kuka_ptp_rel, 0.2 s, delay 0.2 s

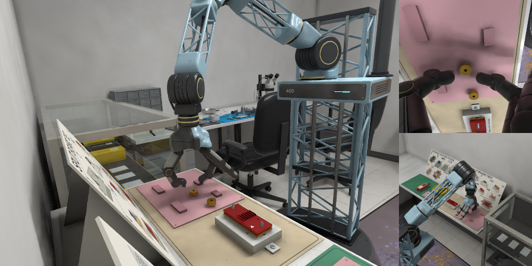R joints 26 55 31 98 -42 38 -131, 748 -49 38, 1 0 -100, -93 36 0, 37, tips 0 -31 158, 30 123 158, 0 29 160, -30 125 157. Torso joints 566. Camera 1173 480 357, -64 -73 -24, -74 67 -6

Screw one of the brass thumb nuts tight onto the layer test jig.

PTP_REL {A1 -0.71, A2 1.22, A3 -0.72, A4 -0.54, A5 -0.56, A6 -0.81, A7 0.53}
GRIP(36.6)
